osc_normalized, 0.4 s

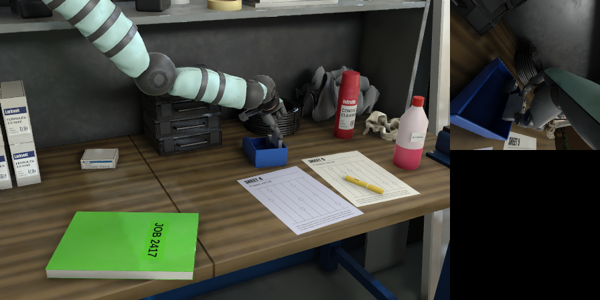R 654 99 89, 47 -8 -88, 30 95 7, 22, tips 14 20 124, 23 72 125, 5 44 64, -12 41 56, -27 39 52. Base. Camera -44 -1030 641, 38 82 -42, 91 -41 1

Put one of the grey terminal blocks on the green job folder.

[-0.134, -0.093, 0.208, 0.146, 0.000, -0.346, 0.85, 0.000, 0.000, 0.000, 0.000, 0.000, 0.000, 0.000, 0.007, -0.009, -0.001, 0.006, -0.003, 0.000, 0.000, 0.000, 0.000, 0.000, 0.000]
